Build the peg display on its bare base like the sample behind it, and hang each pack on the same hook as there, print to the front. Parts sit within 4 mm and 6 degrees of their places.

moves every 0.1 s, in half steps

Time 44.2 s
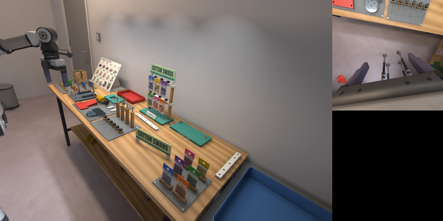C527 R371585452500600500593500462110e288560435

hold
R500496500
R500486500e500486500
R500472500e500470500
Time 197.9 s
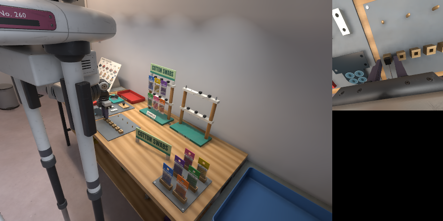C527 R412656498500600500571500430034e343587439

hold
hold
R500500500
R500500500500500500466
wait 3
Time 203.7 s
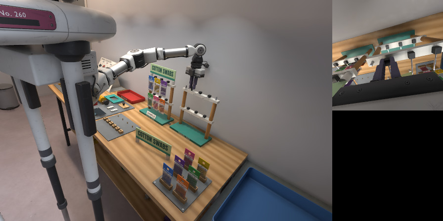C527 R555586495501600501569500428015e467548482

R500512500
R500512500
R500512500
R500510500
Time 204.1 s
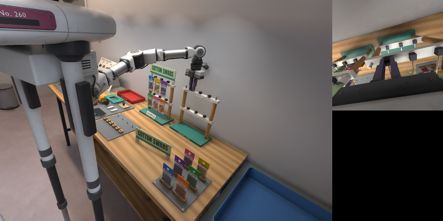C527 R555588495501600501569500428015e467549483

hold
hold
R500500500
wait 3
R500500500500500500515
hold
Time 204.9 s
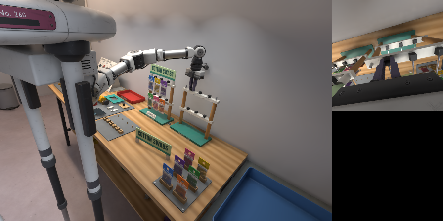C527 R555588495501600501569500428015e467549483

hold
hold
hold
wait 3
R500488500500500500503
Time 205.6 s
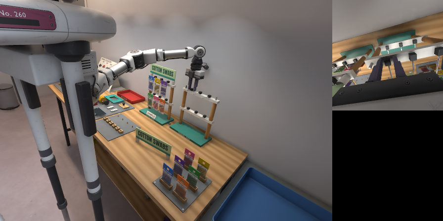C527 R555588495501600501569500428030e467549483

R496474498500498500500
R483464483500486500500
R464464464500472500500
R451478449500464500500
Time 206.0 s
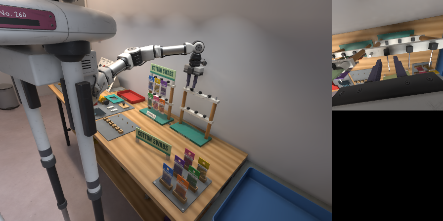C527 R550582490501600501578500437033e463546483

R446496440500462500500
R450514438500460500500
R454524437500458500500
R456532440498458501500
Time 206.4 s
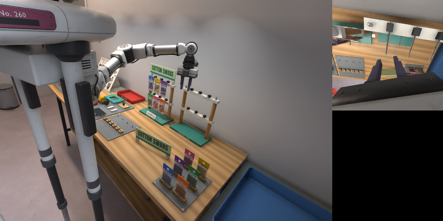C527 R540585477501600501592500462033e452543487

R460536442498460501500
R463540445498460501500
R464542447500460500500
R468544449500458500500
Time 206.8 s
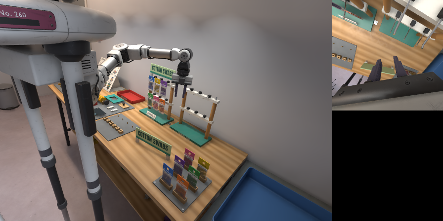C527 R532594466500600501599500489033e445544489

R469546451498458501500
R471548450497460500500
R471550450500460500500
R472550451500460500500
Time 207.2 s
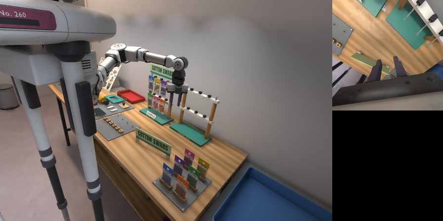C527 R526604456500600501598500519033e442544490

R474550450498460501500
R474552450497460500500
R472552448500458500500
R472554448500458500500
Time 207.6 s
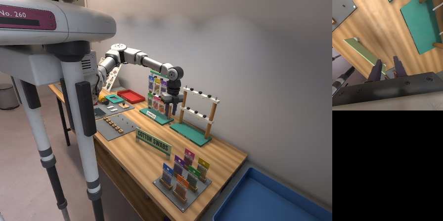C527 R521614446500600501589500546033e442544490

R471556447500460500500
R470558445500460500500
R469558441500460500500
R468558439498460501500
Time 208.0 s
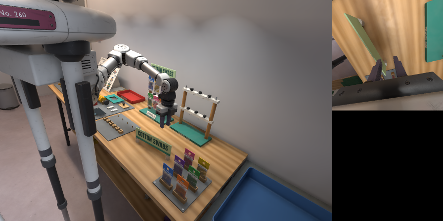C527 R514627434500600501572500569033e445545490

R468554439498462501500
R471544447500470500500
R479532458499478498500
R488516477
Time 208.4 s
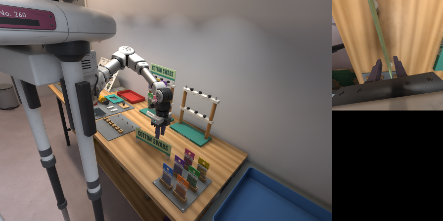C527 R509635425500600500558500582033e451547488

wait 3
R500500500
hold
hold
R494510505502500499500
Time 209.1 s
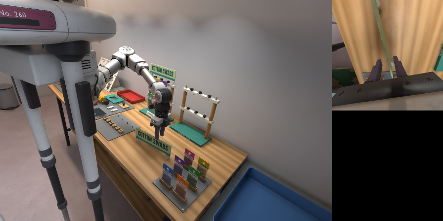C527 R509635424500600500557500582033e452547489

R489524508
R490542507
R497552502
R500550500
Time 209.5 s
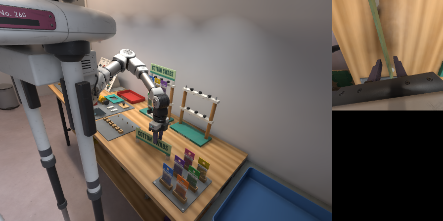C527 R507644425501600500557500582033e452551489

R500538500
R499520498
hold
hold
hold
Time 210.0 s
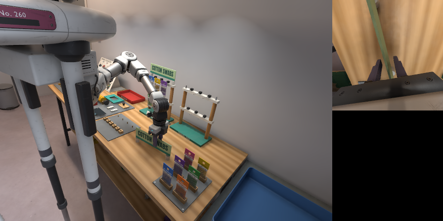C527 R507648425501600500557499582033e454554490

R500500500500500500467
hold
hold
hold
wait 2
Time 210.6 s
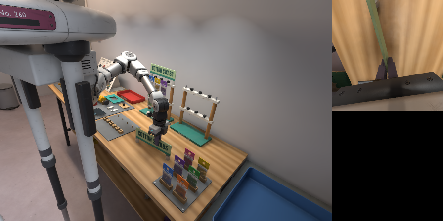C527 R507648425501600500557499582005e454554490

hold
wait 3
R500488500
R502474503
R517452513501502502500
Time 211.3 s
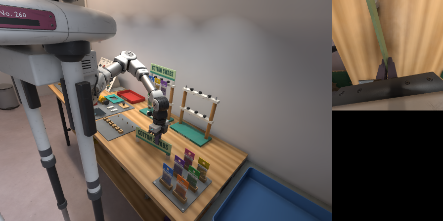C527 R507645426501600500557499582004e453552490

R533436525501504502500
R549424536500506500500
R557418540
R561414542500504500500
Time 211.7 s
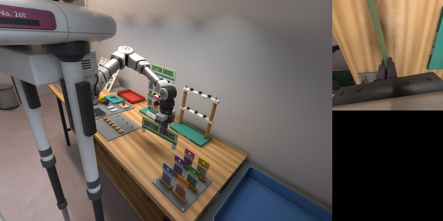C527 R516631432501600500560499580004e450546489

R561414542500506500500e502498499
R562416544500508500500e507506500
R560418545500506500500e514500495
R562416544501506502500
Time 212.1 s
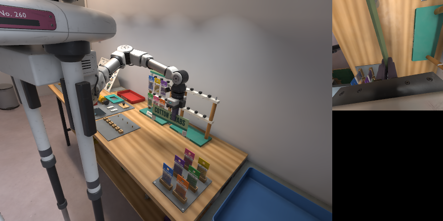C527 R529613441500600500563500577004e451545488

R562416544500506500500
R562416544500506500500
R560418545500506500500
R562418544500506500500
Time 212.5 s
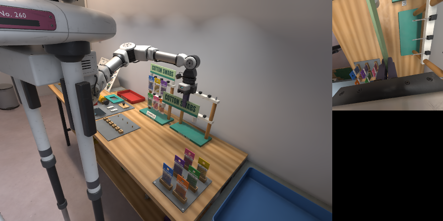C527 R541596449500600499567501574004e457541484

R563418543500506500500
R563418543500504500500
R562418544500504500500
R561422542500504500500
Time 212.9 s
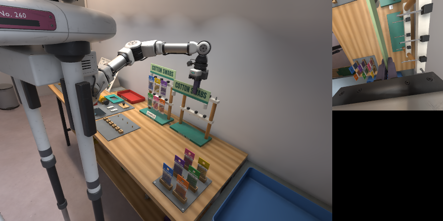C527 R554578458500600499569501572004e467537478

R555428539501504502500
R545444531503504500500
R532458524
R515478514
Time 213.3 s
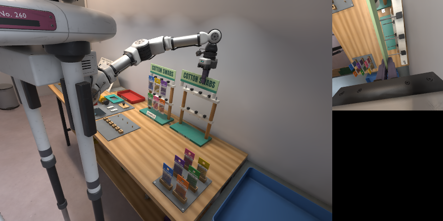C527 R563567464500600499571501570004e477534469

R506494505500500500500
hold
R500502500
hold
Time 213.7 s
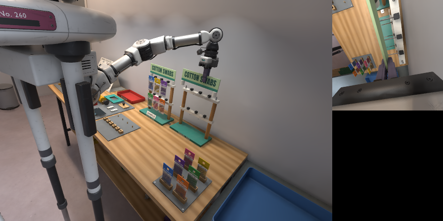C527 R564565465500600499571501570004e478534468

hold
hold
R509502513
R522504526502500499500
R532508541
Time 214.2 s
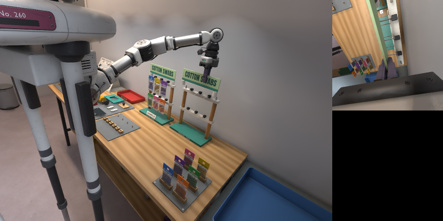C527 R565565467500600499571501570004e480535467

R536508546
R529510540502502499500
R519510526
R509508513
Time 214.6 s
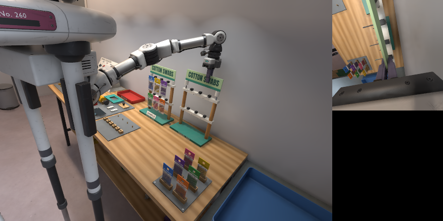C527 R572567476501600500572500569004e487538462

hold
hold
R500498500
hold
hold
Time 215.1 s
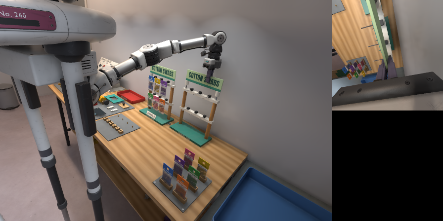C527 R573568476501600500572499569004e487538462

R500500500
R500504500
R500510500
R500512500
R500512500
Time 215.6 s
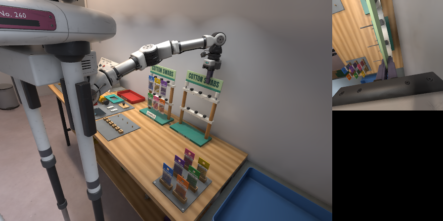C527 R573569476501600500572499569004e487539463

R500510500
R500510500
R500512500
R500512500
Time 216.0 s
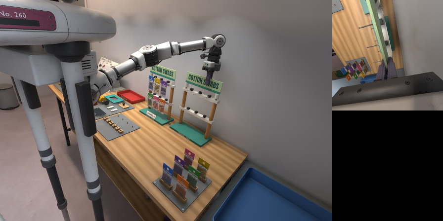C527 R573572476501600500572499569004e486540464

R500512500
R500512500
R500512500
R500510500
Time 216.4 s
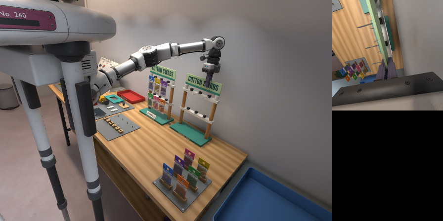C527 R573574476501600500572499569004e486540465

hold
R500508500
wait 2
R501500502500500500500
hold
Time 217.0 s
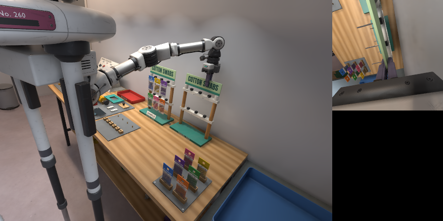C527 R573574476501600500572499569004e485540465

hold
hold
R499500498500500500518
R500502500
hold
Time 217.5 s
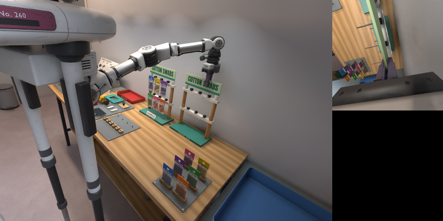C527 R573574476501600500572499570007e485540465

hold
hold
hold
R500488500500500500540
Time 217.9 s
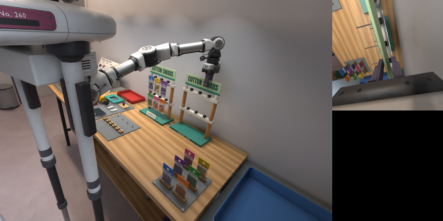C527 R573574476501600500572499569029e485541465

R500476500500500500540
R499458498500500500530
R500448497501502502500
R499446486508512501500
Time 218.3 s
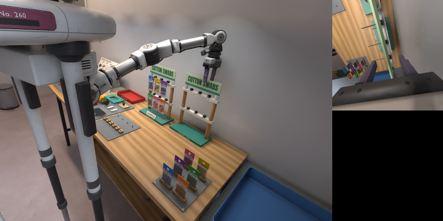C527 R573565476501600501573499569064e488538461

R496456468513524501500
R487472445517530500500
R480488428520532500500
R473504416520534500500
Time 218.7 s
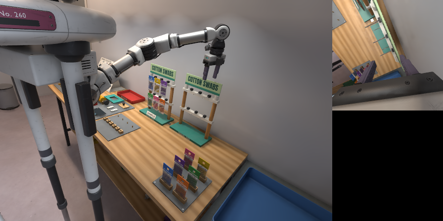C527 R570560466502599512584492554066e484532462

R468514412519534499500
R461522409519534499500
R458530409518532501500e480502520
R457534410518532501500e492510516
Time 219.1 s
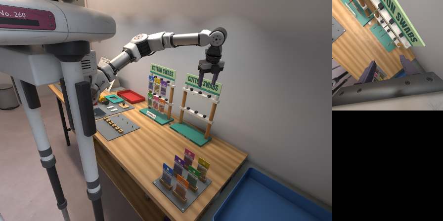C527 R562566445507596527595486528066e477528466

R456538413517532500500
R454542413517532500500
R452544414517530500500e512520503
R453548415518530501500e522528499
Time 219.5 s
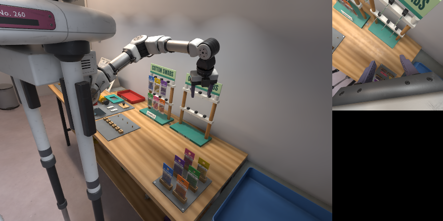C527 R552575428514592537598483504066e476530467

R456552419517530500500
R453552418516530501500
R451552419516528501500
R452556421516528501500
